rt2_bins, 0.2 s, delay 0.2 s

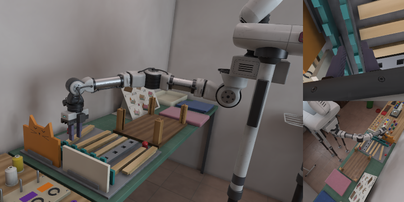R 780 393 875, -1 0 -100, 0 -100 0, 30. Base. Camera 96 1020 1318, 45 -85 -27, -87 -49 10

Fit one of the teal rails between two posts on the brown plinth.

0 128 128 128 128 128 128 186 128 128 128
